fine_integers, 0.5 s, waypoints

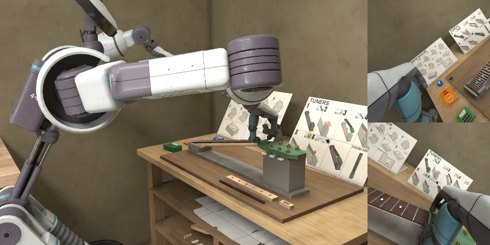R 720 -105 168, 3 1 -100, 99 16 3, 21, tips 24 29 133, 25 86 135, 9 54 84. L 561 517 352, 1 0 -100, -100 0 -1, 42, tips 22 -16 147, 21 -101 148, 9 -55 93. Base. Camera -19 -1274 566, 33 92 -23, 94 -35 -4
72049,-10541,16803,20270,23742,455,2094,2393,2914,13313,2511,8647,13531,884,5448,8374,56142,51711,35162,-22215,22187,-88,4157,2181,-1560,14677,2150,-10056,14838,893,-5458,9280,0,0,0

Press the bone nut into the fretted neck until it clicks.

72017,-10458,17123,20272,23744,446,1695,2443,3078,13287,2611,8231,13442,884,5481,8349,56161,51708,35148,-22216,22189,-85,4159,2087,-1638,14661,2144,-10052,14841,894,-5459,9229,2,-4,-3
